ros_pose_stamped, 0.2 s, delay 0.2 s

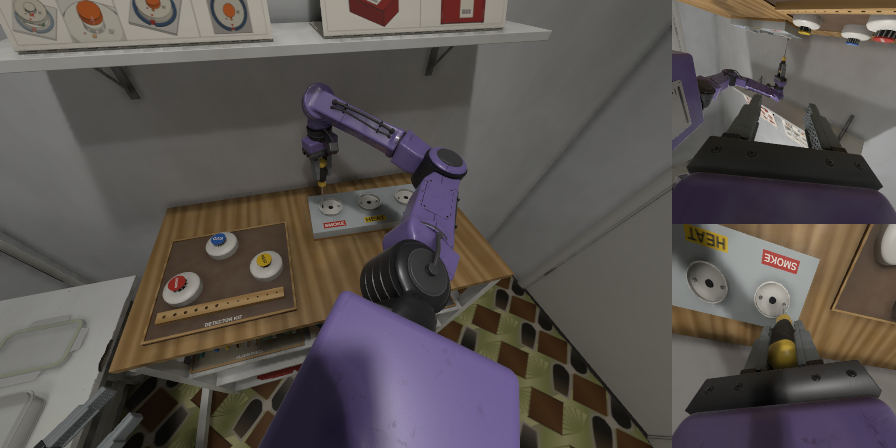R 401 -574 214, 0 1 -100, 44 90 1, 30. L 396 81 194, 0 -100 -6, 100 0 -1, 60. Base. Head -62 49. Camera 86 -69 648, 30 -58 -76, -89 -46 0
right_pose: {position: {x: 0.4007, y: -0.5743, z: 0.2135}, orientation: {x: 0.227, y: 0.974, z: 0.003, w: 0.000}}
right_gripper: {position: 0.0300}
left_pose: {position: {x: 0.3961, y: 0.0807, z: 0.1937}, orientation: {x: 0.512, y: 0.516, z: -0.486, w: 0.485}}
left_gripper: {position: 0.0604}
base: {forward: 0.0000, left: 0.0000, turn_left: 0.000}
head: {pan: -1.091, tilt: 0.856}

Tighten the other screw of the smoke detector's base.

right_pose: {position: {x: 0.4007, y: -0.5782, z: 0.2139}, orientation: {x: -0.240, y: 0.971, z: -0.001, w: 0.002}}
right_gripper: {position: 0.0205}
left_pose: {position: {x: 0.3960, y: 0.0809, z: 0.1937}, orientation: {x: 0.512, y: 0.516, z: -0.486, w: 0.485}}
